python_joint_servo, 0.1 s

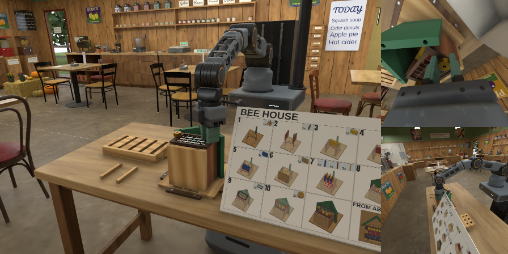R joints -6 67 46 0 67 -143, 682 70 170, 0 0 -100, 51 86 0, 23. Torso joints 578. Base. Camera 1347 435 468, -79 -52 -33, -54 84 -3
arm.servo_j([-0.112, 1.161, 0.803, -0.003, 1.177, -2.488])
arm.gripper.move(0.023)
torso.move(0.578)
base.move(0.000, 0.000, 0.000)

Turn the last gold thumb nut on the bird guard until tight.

arm.servo_j([-0.113, 1.158, 0.803, -0.003, 1.181, -2.199])
arm.gripper.move(0.015)
